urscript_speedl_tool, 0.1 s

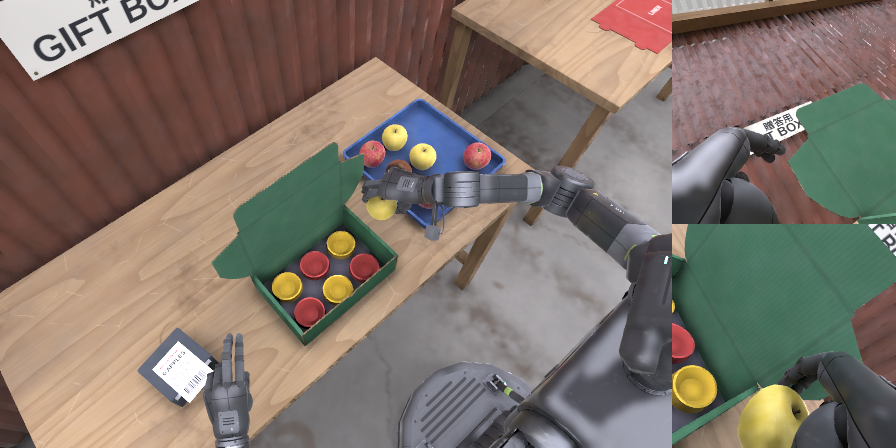R 91 896 587, -21 94 27, -90 -29 32, 66, tips 15 8 125, 24 88 125, 6 89 125, -10 43 56, -22 42 51. L -209 885 221, -10 37 92, 4 93 -37, 96, tips 15 12 123, 24 -105 124, 6 -106 125, -10 -40 67, -21 -39 60. Camera 1855, -2 86 51, 100 2 0

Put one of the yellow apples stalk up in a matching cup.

speedl(in_tool([0.191, 0.137, 0.011, 0.01, 0.07, -0.15]), a=5) # right
rq_move(121) # right
set_thumb([0.000, 0.000, 0.000]) # right
set_index([0.000, 0.000, 0.000]) # right
set_middle([0.000, 0.000, 0.000]) # right
set_ring([0.000, 0.000, 0.000]) # right
set_little([0.000, 0.000, 0.000]) # right
speedl(in_tool([0.000, 0.000, 0.000, 0.00, 0.00, 0.00]), a=5) # left
rq_move(0) # left
set_thumb([0.000, 0.000, 0.000]) # left
set_index([0.000, 0.000, 0.000]) # left
set_middle([0.000, 0.000, 0.000]) # left
set_ring([0.000, 0.000, 0.000]) # left
set_little([0.000, 0.000, 0.000]) # left
